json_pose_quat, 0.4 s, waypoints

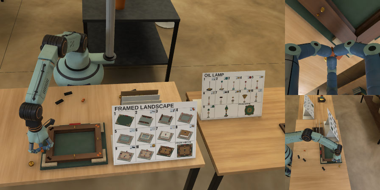R 609 -174 60, 3 3 -100, 96 27 3, 7, tips 0 -10 131, 10 5 132, -11 5 132. Base. Camera 1520 69 1221, -72 18 -67, 17 98 8
{"arm": {"position": [0.609, -0.174, 0.060], "rotation": [0.001, 0.603, 0.797, 0.021], "gripper": 0.007, "thumb": [0.000, -0.010, 0.131], "index": [0.010, 0.005, 0.132], "middle": [-0.011, 0.005, 0.132]}, "base": [0.000, 0.000, 0.000]}

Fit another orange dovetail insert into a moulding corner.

{"arm": {"position": [0.641, -0.147, 0.056], "rotation": [0.009, 0.397, 0.918, 0.027], "gripper": 0.000, "thumb": [0.000, -0.006, 0.129], "index": [-0.002, 0.002, 0.123], "middle": [0.001, 0.002, 0.124]}}
